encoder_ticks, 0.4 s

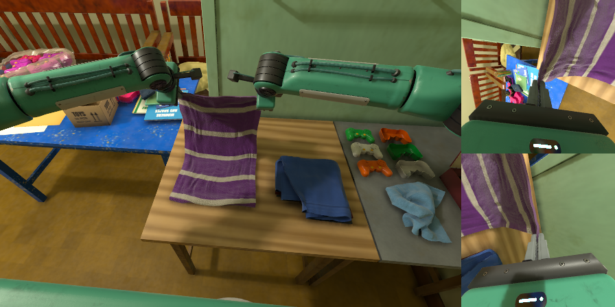R joints 93 23 -97 94 52 -73 -11, 729 -47 1031, 65 0 -76, 76 0 65, 3. L joints 88 46 -90 102 52 -67 -26, 729 226 1032, 65 -1 -76, -76 0 -65, 3. Torso joints 649. Base. Head 5 49. Camera 135 7 1437, 65 5 -75, 8 -100 0
3109,2311,944,3115,2644,1222,1920,3,3047,2566,1028,3203,2643,1281,1749,3,649,0,0,2048,2101,2602

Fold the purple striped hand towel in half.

3089,2296,942,3065,2645,1248,1895,0,3030,2542,1023,3155,2637,1297,1738,0,649,0,0,2048,2101,2602
